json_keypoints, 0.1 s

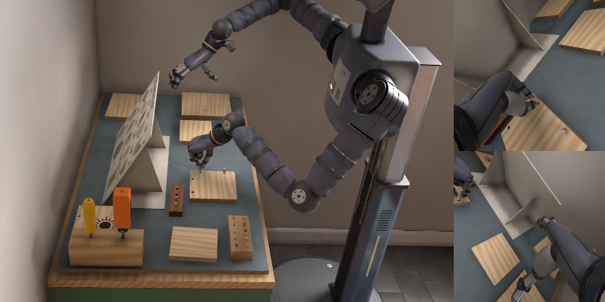R 541 -300 207, 0 0 -100, 91 42 0, 96, tips 15 -37 107, 21 129 107, 4 130 109, -13 130 104, -31 125 83. L 529 -9 69, 0 -4 -100, -91 42 -2, 0, tips 15 -38 125, 16 -55 126, 7 -45 63, -10 -42 56, -22 -42 51. Base. Camera 641 1447 1093, -11 -83 -55, -99 8 8
{"right": {"points": [540.9, -300.3, 326.7, 488.2, -324.7, 206.8, 593.2, -275.6, 206.7], "thumb": [14.8, -36.6, 106.8], "index": [20.9, 129.4, 107.1], "middle": [4.0, 130.1, 108.6], "ring": [-12.8, 130.3, 104.4], "little": [-30.7, 125.1, 83.3]}, "left": {"points": [528.7, -5.0, 189.0, 520.2, -5.0, 68.8, 538.4, -13.4, 69.2], "thumb": [14.8, -37.9, 124.5], "index": [16.2, -55.2, 125.7], "middle": [6.7, -44.7, 62.7], "ring": [-10.0, -42.1, 56.1], "little": [-21.9, -42.1, 50.7]}, "base": [0.0, 0.0, 0.000]}

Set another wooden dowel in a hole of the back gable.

{"right": {"points": [540.9, -299.9, 326.8, 488.2, -324.3, 206.8, 593.3, -275.2, 206.7], "thumb": [14.8, -36.7, 106.7], "index": [20.8, 129.5, 107.0], "middle": [4.1, 129.3, 108.6], "ring": [-12.7, 130.4, 104.3], "little": [-31.2, 125.6, 82.8]}, "left": {"points": [528.6, -3.4, 185.9, 520.0, -3.4, 65.8, 538.2, -11.9, 66.2], "thumb": [16.6, -50.7, 120.1], "index": [18.1, -43.9, 120.8], "middle": [6.7, -44.2, 63.2], "ring": [-10.5, -41.6, 56.7], "little": [-21.6, -42.1, 50.5]}}
